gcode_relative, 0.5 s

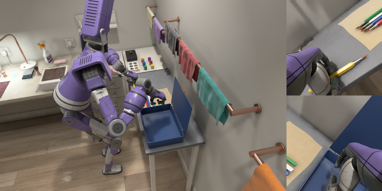R 424 -188 838, -9 0 -100, 99 9 -9, 11, tips 17 28 107, 17 65 108, 7 44 74, -10 41 65. L 308 217 716, 0 0 -100, -100 0 0, 2, tips 18 -34 106, 19 -57 107, 7 -45 63, -10 -43 55. Base. Camera 232 -1137 1757, 8 75 -65, 99 -16 -6

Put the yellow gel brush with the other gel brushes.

T1 G91 G1 X0.0 Y0.0 Z0.0 A0.0 B0.0 C0.0 S11.3
T2 G91 G1 X1.5 Y-3.0 Z11.0 A0.0 B0.0 C0.0 S0.0
